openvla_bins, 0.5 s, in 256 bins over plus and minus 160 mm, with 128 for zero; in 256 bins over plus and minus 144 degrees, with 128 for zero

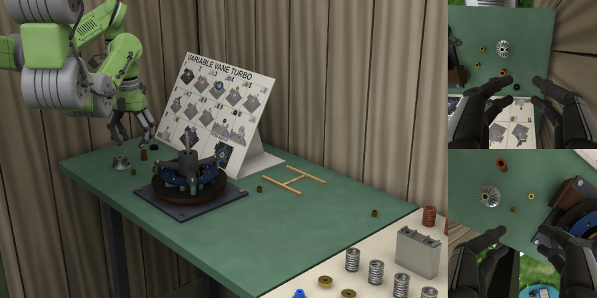R -251 -24 1716, 3 92 39, 94 10 -32, 49, tips 19 -32 146, 18 33 146, -18 33 146, -18 -32 146. L -308 -152 1859, 3 92 40, -64 -29 71, 29, tips 19 23 147, 18 -22 147, -18 -23 146, -18 23 147. Base. Camera 773, -3 -92 -40

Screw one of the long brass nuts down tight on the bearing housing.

119 175 161 128 121 125 100 128 128 128 128 128 128 128 128 128 128 128 128 128 128 128 128 128 128 58 128 128 128 128 128 128 128 128 128 128 128 128 128 128 128
